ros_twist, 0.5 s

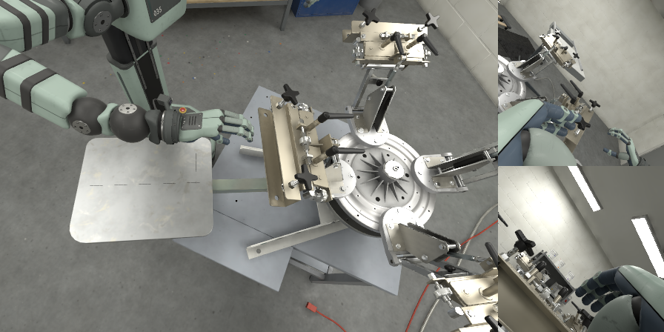R 571 -302 278, 66 40 -64, 55 33 77, 57, tips 12 4 104, 17 73 105, 4 73 105, -11 74 102. L 497 58 403, -25 -97 6, -92 25 29, 81, tips 13 10 103, 18 -89 104, 3 -89 105, -11 -90 102. Camera 686 -550 723, -12 41 -90, 85 51 12

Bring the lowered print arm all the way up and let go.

right_twist: {linear: {x: -0.037, y: -0.022, z: 0.006}, angular: {x: 0.01, y: 0.00, z: 0.02}}
right_gripper: {position: 0.081}
right_thumb: {thumb_x: 0.000, thumb_y: -0.020, thumb_z: -0.002}
right_index: {index_x: 0.000, index_y: 0.025, index_z: -0.002}
right_middle: {middle_x: 0.000, middle_y: 0.026, middle_z: 0.000}
right_ring: {ring_x: 0.000, ring_y: 0.024, ring_z: 0.000}
left_twist: {linear: {x: 0.002, y: 0.003, z: -0.001}, angular: {x: 0.00, y: 0.00, z: 0.00}}
left_gripper: {position: 0.081}
left_thumb: {thumb_x: 0.000, thumb_y: 0.000, thumb_z: 0.000}
left_index: {index_x: 0.000, index_y: 0.000, index_z: 0.000}
left_middle: {middle_x: 0.000, middle_y: 0.000, middle_z: 0.000}
left_ring: {ring_x: 0.000, ring_y: 0.000, ring_z: 0.000}
